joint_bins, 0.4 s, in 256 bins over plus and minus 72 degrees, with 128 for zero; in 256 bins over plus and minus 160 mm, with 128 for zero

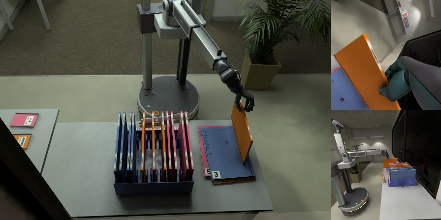R joints -5 90 283 -145 65 81, 888 162 269, 43 -7 -90, 5 100 -5, 20, tips 15 30 122, 21 64 123, 4 64 123, -12 65 119, -27 74 107. Torso joints 713. Base. Camera 1696 -524 1359, -62 18 -76, 24 97 3

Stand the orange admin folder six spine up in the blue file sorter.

130 128 154 133 129 126 53 128 128 128 128 128 128 128 129 128 128 128 128 128 125 128 128 128 128 128
